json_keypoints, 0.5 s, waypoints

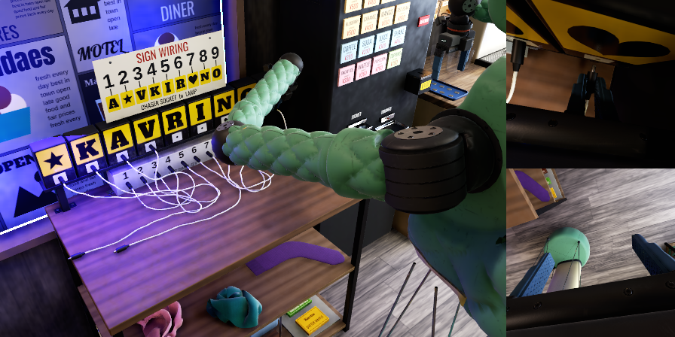R 507 -402 366, 0 0 -100, 0 -100 0, 110. L 976 -65 143, 42 4 -91, 7 -100 0, 13. Base. Camera -305 800 928, 71 -42 -57, -53 -85 -2
{"right": {"points": [507.5, -402.1, 485.8, 507.3, -337.1, 365.8, 507.3, -467.1, 365.9]}, "left": {"points": [925.8, -69.7, 252.0, 977.5, -81.8, 143.1, 975.1, -49.2, 143.3]}, "base": [0.0, 0.0, 0.000]}

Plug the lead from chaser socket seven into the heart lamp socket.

{"right": {"points": [507.6, -402.1, 485.8, 507.3, -337.3, 365.8, 507.2, -467.3, 365.9]}, "left": {"points": [935.9, -71.7, 250.1, 987.1, -77.4, 141.3, 985.6, -57.5, 141.4]}}
